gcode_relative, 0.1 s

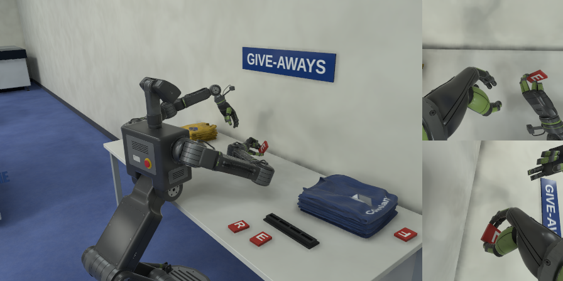R 617 -136 118, 78 -49 -39, 61 74 28, 45, tips 16 19 124, 23 79 125, 7 78 125, -10 42 56, -22 42 51. L 610 53 239, -36 -54 -76, -88 -7 47, 39, tips 15 -20 124, 24 -74 125, 6 -74 125, -10 -40 66, -22 -39 59. Base. Camera -845 -1187 828, 67 66 -34, 69 -72 -3

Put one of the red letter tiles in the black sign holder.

T1 G91 G1 X-4.7 Y6.7 Z1.7 A-2.3 B-1.8 C1.5 S29.9
T2 G91 G1 X0.0 Y0.0 Z0.0 A0.0 B0.0 C0.0 S39.3
